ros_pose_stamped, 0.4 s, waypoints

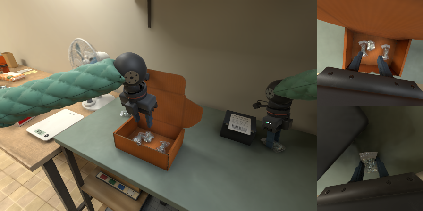R 920 -297 16, -12 -21 -97, 87 -49 0, 34. L 677 148 114, 24 -1 -97, -5 -100 0, 44. Base. Camera 307 -102 452, 76 39 -52, 47 -88 3
right_pose: {position: {x: 0.9199, y: -0.2973, z: 0.0161}, orientation: {x: 0.856, y: 0.503, z: -0.106, w: 0.060}}
right_gripper: {position: 0.0341}
left_pose: {position: {x: 0.6765, y: 0.1479, z: 0.1141}, orientation: {x: 0.992, y: -0.023, z: 0.122, w: 0.005}}
left_gripper: {position: 0.0441}
base: {forward: 0.0000, left: 0.0000, turn_left: 0.000}

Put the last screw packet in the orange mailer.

right_pose: {position: {x: 0.9204, y: -0.2953, z: 0.0161}, orientation: {x: 0.855, y: 0.503, z: -0.105, w: 0.063}}
right_gripper: {position: 0.0000}
left_pose: {position: {x: 0.6756, y: 0.2418, z: 0.1208}, orientation: {x: 0.987, y: -0.107, z: 0.122, w: 0.016}}
left_gripper: {position: 0.0759}
base: {forward: -0.0003, left: 0.0003, turn_left: 0.000}
